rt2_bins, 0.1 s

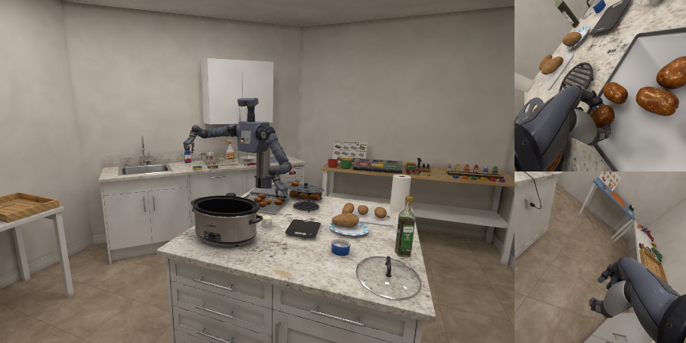R 520 -291 288, 0 -1 -100, 97 26 0, 22, tips 15 21 124, 15 73 126, 7 43 74, -10 40 66, -21 39 59. L 361 626 26, 0 0 -100, -12 -99 0, 34, tips 15 -23 124, 24 -72 126, 6 -71 125, -10 -40 64, -21 -39 58. Base. Camera 1956 1990 715, -69 -69 -22, -71 71 0

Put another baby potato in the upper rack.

0 128 128 128 128 128 128 197 128 128 128 128 128 128 128 128 128 128 128 128 128 128 128 128 128 128 128 128 128 207 128 126 128 128 131 128 128 130 127 128 128 126 128 128 127 128 128 128
